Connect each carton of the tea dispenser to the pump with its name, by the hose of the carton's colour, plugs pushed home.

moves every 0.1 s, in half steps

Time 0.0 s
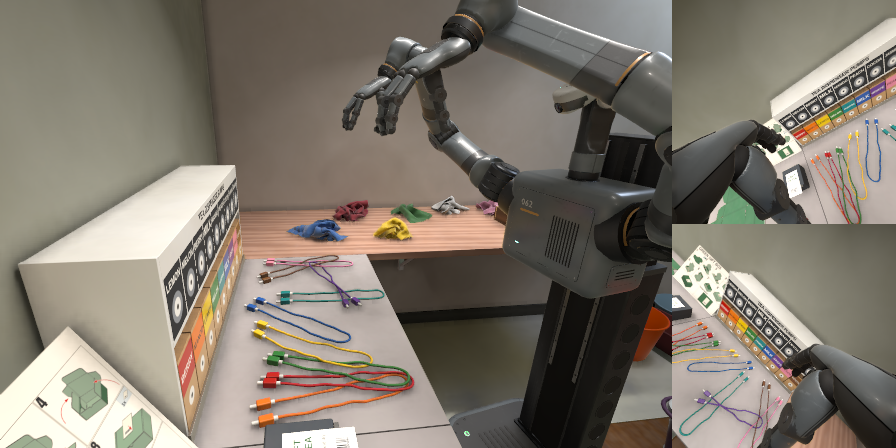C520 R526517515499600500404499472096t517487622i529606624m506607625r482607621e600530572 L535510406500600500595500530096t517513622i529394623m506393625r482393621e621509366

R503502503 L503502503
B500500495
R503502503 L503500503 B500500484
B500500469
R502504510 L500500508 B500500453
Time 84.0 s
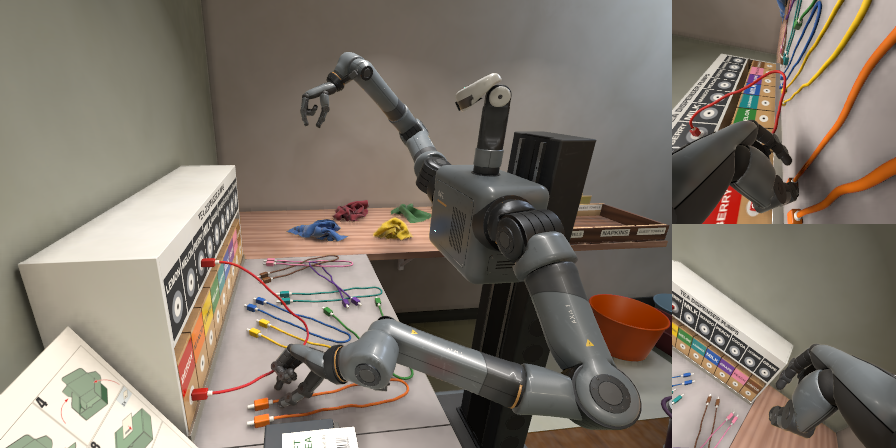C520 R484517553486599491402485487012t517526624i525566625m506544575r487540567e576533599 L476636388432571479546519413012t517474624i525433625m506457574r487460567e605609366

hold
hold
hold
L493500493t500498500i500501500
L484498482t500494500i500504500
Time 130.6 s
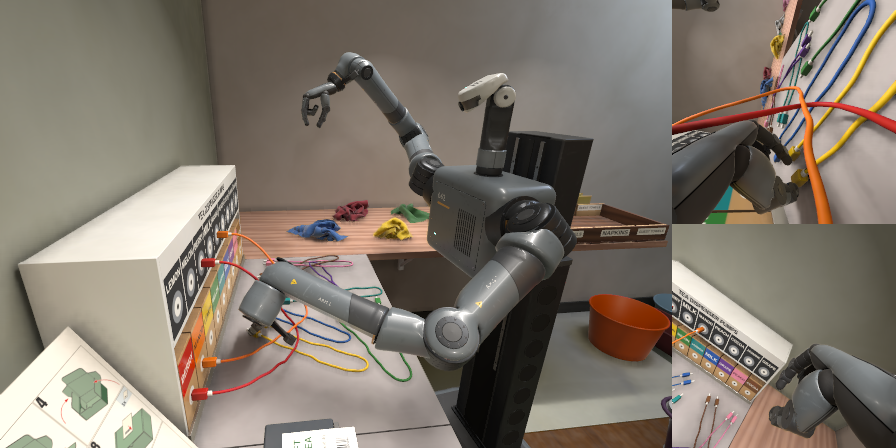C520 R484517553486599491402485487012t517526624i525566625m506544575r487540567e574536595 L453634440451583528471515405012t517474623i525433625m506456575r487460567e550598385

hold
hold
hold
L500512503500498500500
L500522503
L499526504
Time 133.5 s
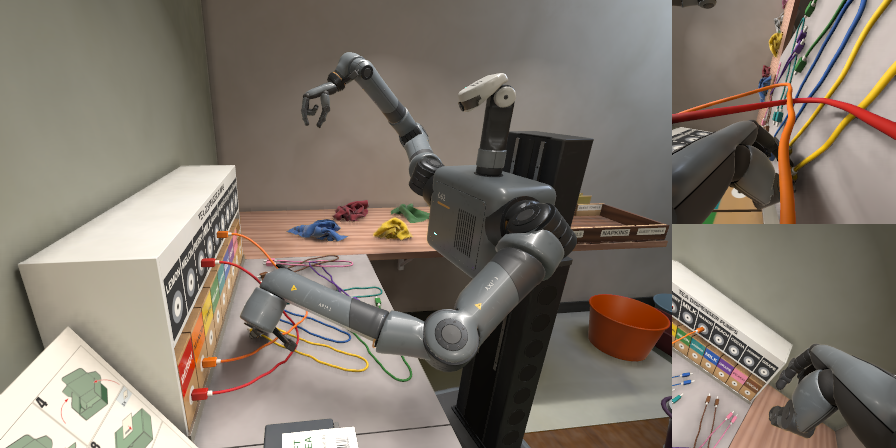C520 R484517553486599491402485487012t517526624i525566625m506544575r487540567e574536595 L453638440451582528472515405002t516468623i525441625m506456567r487460559e551599386

L499502501m500500497r500499498
hold
hold
Lm500499499r500499499
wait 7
L496484496
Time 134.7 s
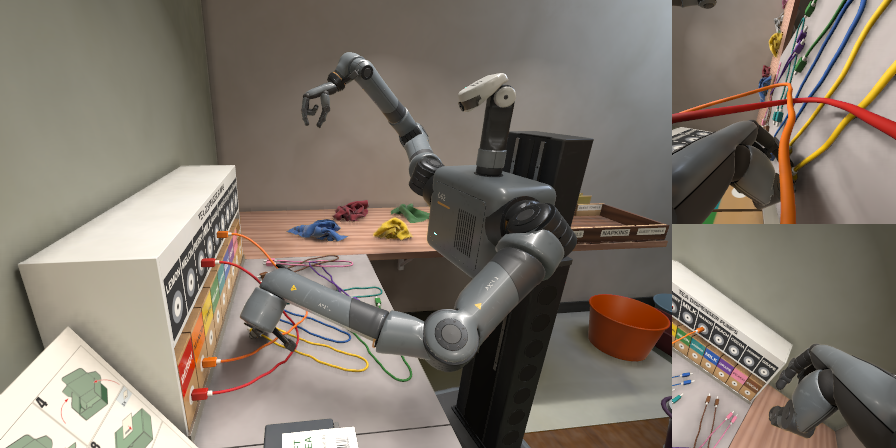C520 R484517553486599491402485487012t517526624i525566625m506544575r487540567e574536595 L453638440451582528472515405003t516468623i525441625m506455564r487458556e551599386

L491468486501498499500
L489460476515490492500e512488473
L490466469531480485500
L493482461533470482500
L496498458526462483500
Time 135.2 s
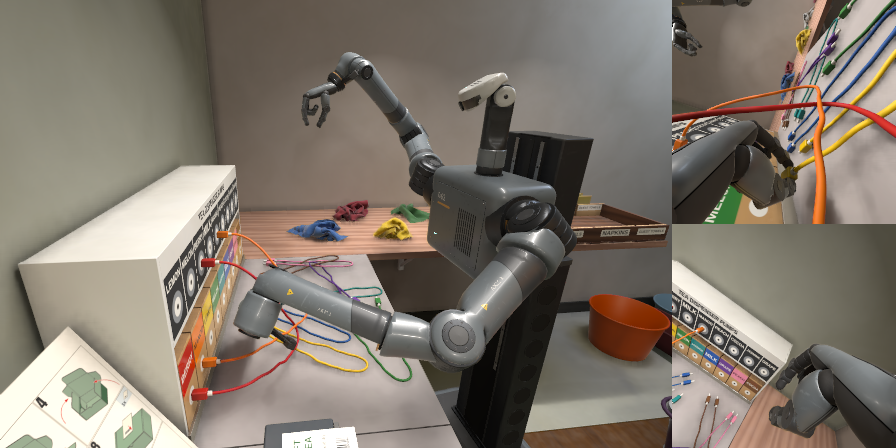C520 R484517553486599491402485487012t517526624i525566625m506544575r487540567e575536595 L451630434453581534484530406003t516468623i525441625m506455564r487458556e553598383

L494502459511454488500t503491498i499509497r500499500
L492502462497450492500t502492498
L492500468484452496500t502491498
L495496470475454501500t503489497i499511496
L500490473469458501500t503487496i499513495
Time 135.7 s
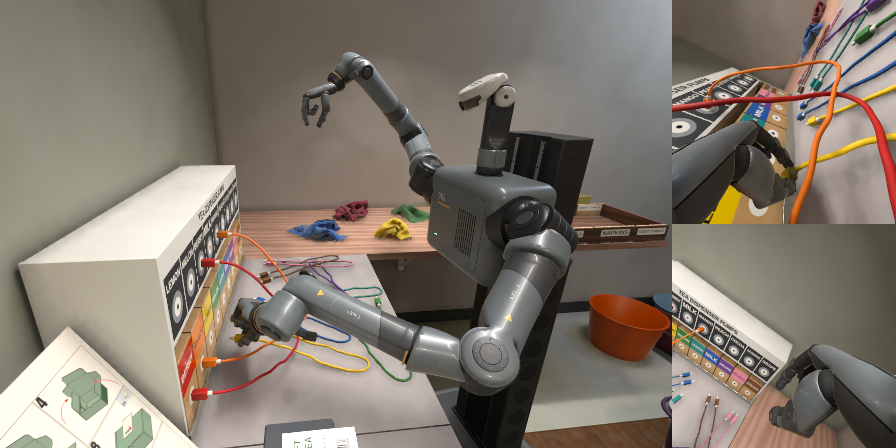C520 R484517553486599491402485487012t517526624i525566625m506544575r487540567e575536595 L449630421447585509530528409002t516467623i525441625m506455564r486457556e563600374

L502484477469462501500t504486495i499515494
L487480493477474501500t504484495i499516493
L472482509489488500500t504483494i499518492
L474490514t504485496i499515494
L485498508t503491498i499510497m500500499
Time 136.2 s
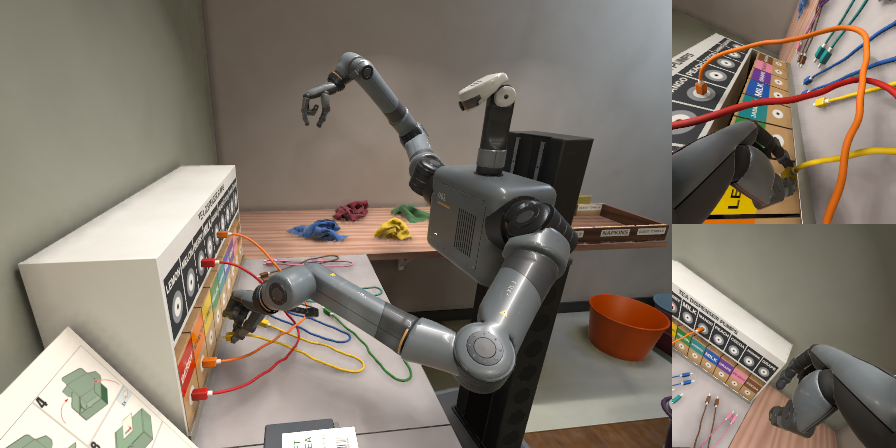C520 R484517553486599491402485487012t517526624i525566625m506544575r487540567e575536595 L446625419448584485547514413002t515467623i524442625m506455564r486457556e560598375

L494502503499500501500t503493498i499508497
L500500503
hold
hold
hold
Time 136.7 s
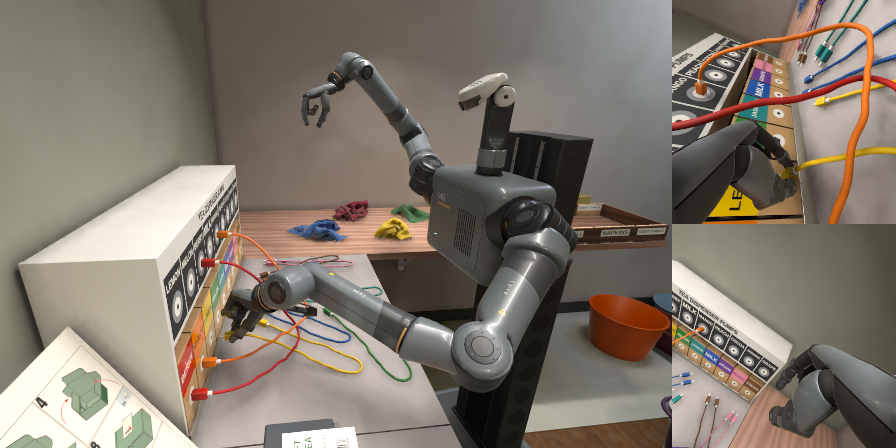C520 R484517553486599491402485487012t517526624i525566625m506544575r487540567e575536595 L445625419447583484547514413003t516468623i525442625m506455563r486457556e560598375

L492504500500506497500
L486502498501510496500
L482500499t503490498
L483502501t503491498
L485502502
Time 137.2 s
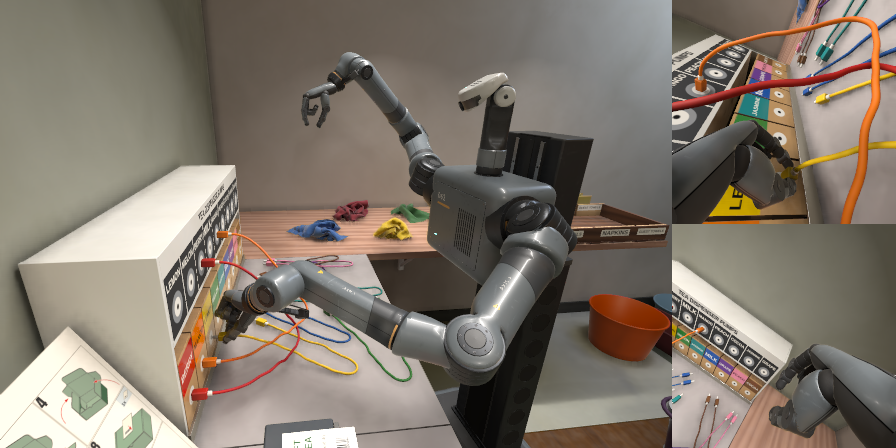C520 R484517553486599491402485487012t517526624i525566625m506544575r487540567e575536595 L442625418448584488543513411003t516468623i525442625m506455563r486457556e557596376

L487502502
L489502500
L489502500
hold
Lt501488497i499510497
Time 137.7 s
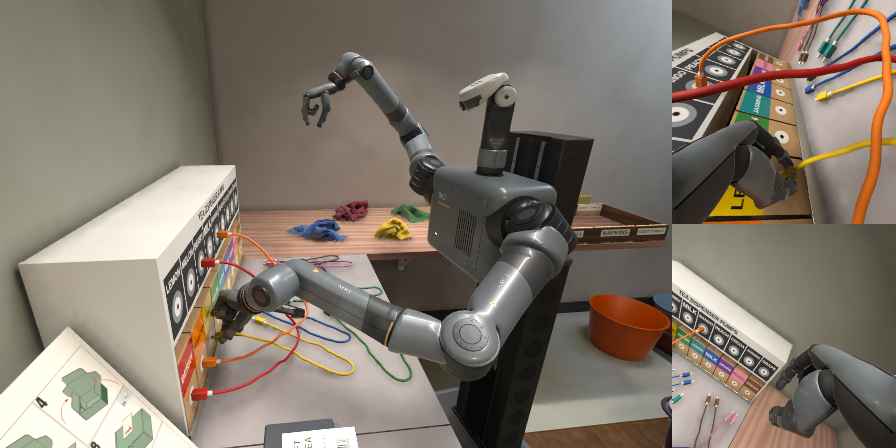C520 R485517553486599491402485487012t517526624i525566625m506544575r487540567e575536595 L440624418448585488543513411003t517468624i525442625m506455563r486457556e555595377

Lt501487496i499512496
Lt502485495i499514495
Lt502483495i499515494
Lt503481494i499517493
L496504502499500501500t503479492i499520491m500500501
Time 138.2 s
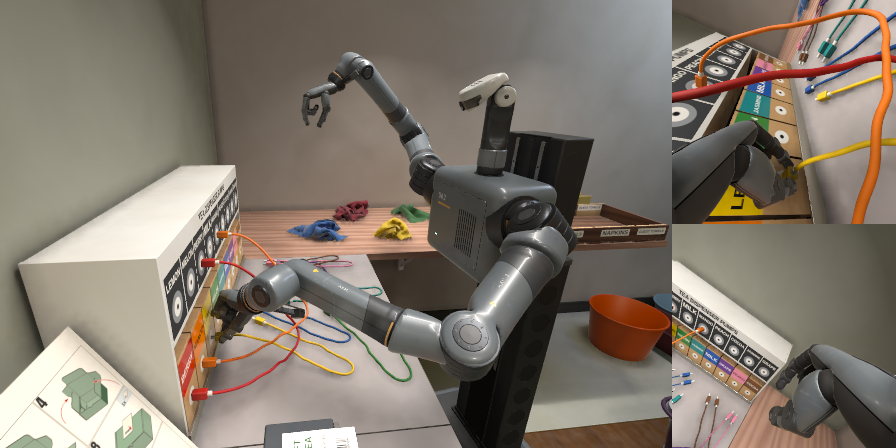C520 R485517553486599491402485487012t517526624i525566625m506544575r487540567e575536595 L440624418448585488543513411002t516467623i524442625m506455563r486457556e555595377

L496506502498500511500t503476491i498522489
L494506500498502523500
L489504498498508526500i498522489
L480504495498516523500t505476491
L473504491498520514500
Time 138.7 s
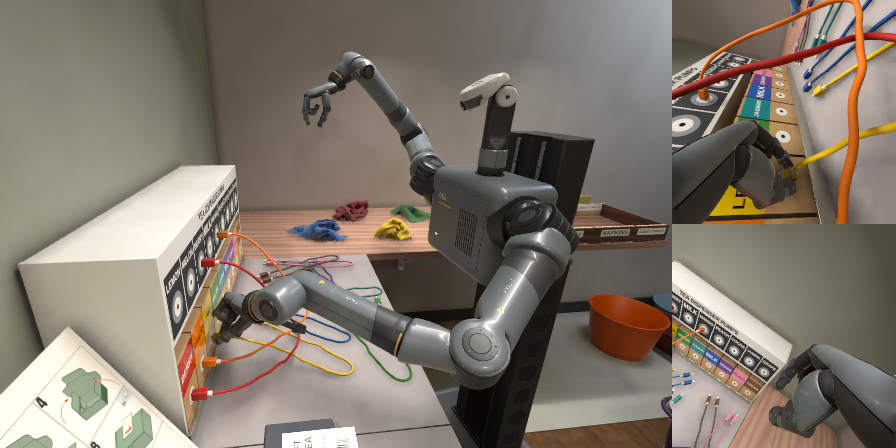C520 R485517553486599491402485487012t517526624i525566625m506544575r487540567e574536595 L438625417434574491533518407002t516467623i524443624m506455564r486457556e558598376

L469504490499520507500
L471504490500516503500
L470504488500510503500
L470504491499506501500e494486495
L473506494497500503500
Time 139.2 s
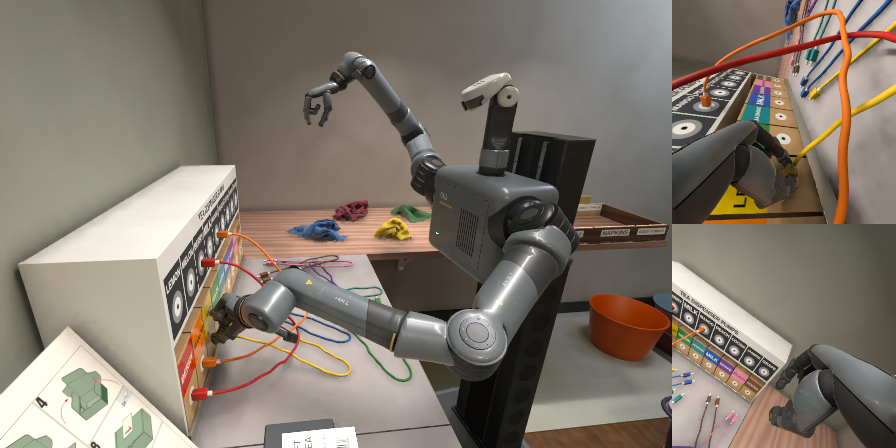C520 R486516553485599491402484487012t517526624i525566625m506544575r487540567e575536595 L437624417433574499522519404001t519466623i525441624m506455564r486457556e556593376

L484506499497484503500
R487508502 L497504506500472503500
L503504508500472503500
R493506502 L505502510500480503500
L503500508
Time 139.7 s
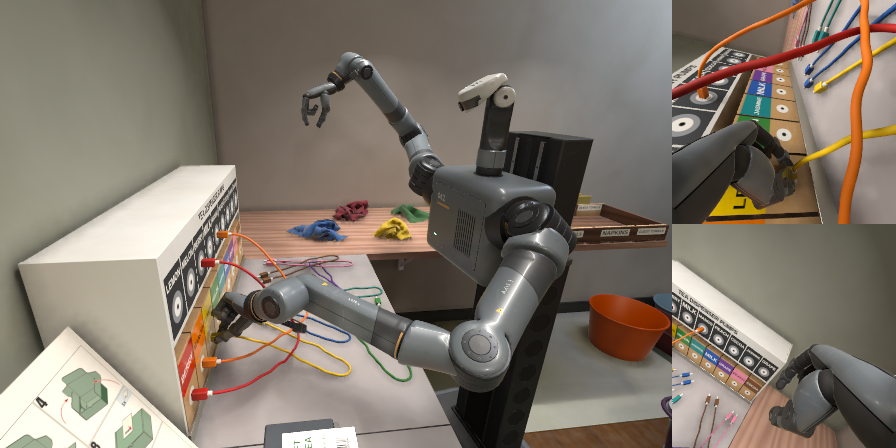C520 R484517553486599491402485488012t517526624i525566625m506544575r487540567e574536595 L438625417434573486539518410001t515467623i524443624m506455564r486457556e559598375

hold
hold
R494520478506492500500 Lt503487496i499511496
R487538452513486498500 Lt500499500i500500501
R479554429518480498500 Lt500501500i500499500
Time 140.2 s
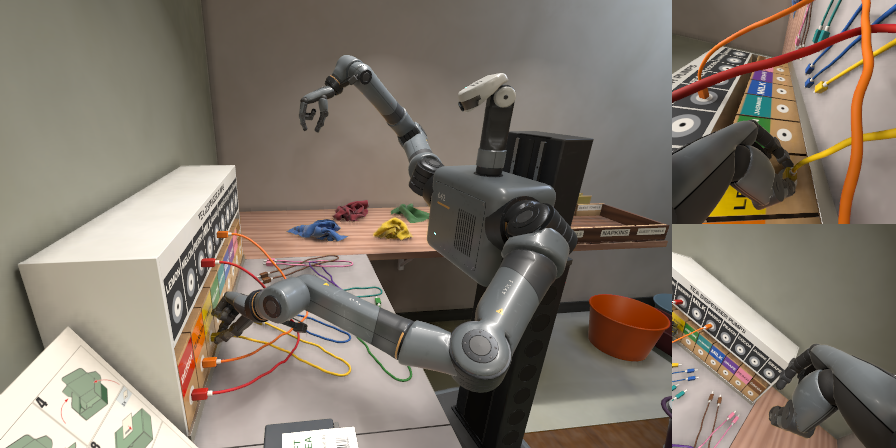C520 R482522546487599497403487480012t517526624i525566625m506544575r487540567e573536595 L438625418433573486539519410004t514469624i525442625m506455564r486457556e559598375

R477560416520478499500 L504500504t500501500i500498500
R476564409521478501500 L514496502t500501499i500498499
R477566407520478502500 L526492502501498499500t500502499i500497499
R478566406518480501500 L534488499508500497500t502505500i501495500m500501504r500501504
R478564406517482502500 L539486493518502492500t502504501i500495501m500500506r500502506
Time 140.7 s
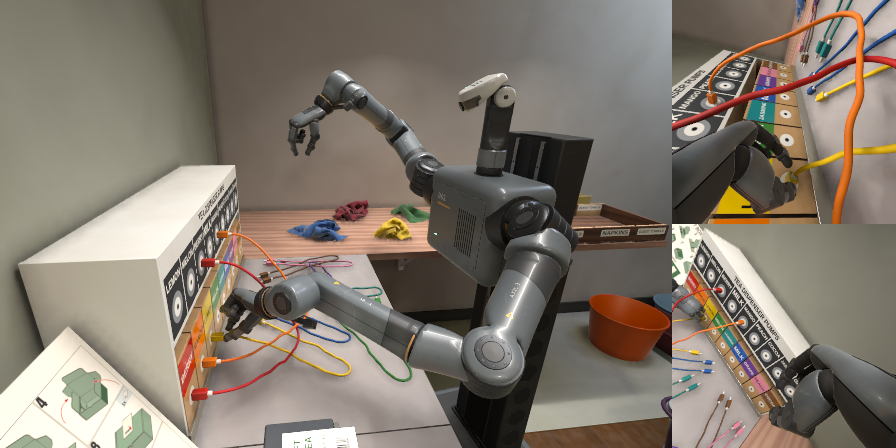C520 R477536524486598512408491461012t517526624i525566625m506544575r487540567e561533593 L443622418434574488540521410008t514472623i525438624m506455565r486457557e563599372

R480566407516484504500 L536486485532502483500i500496501m500500506r500502507
R483566407514484505500 L532490478543504477500t501501500m500500506r500501506
R485568407514486505500 L524486471547506473500t501500500m500501505r500501504
R488570410513486507500e382508439 L524482465546508471500i500499500
R491572413513486507500e387508430 L536464468537514469500m500500502
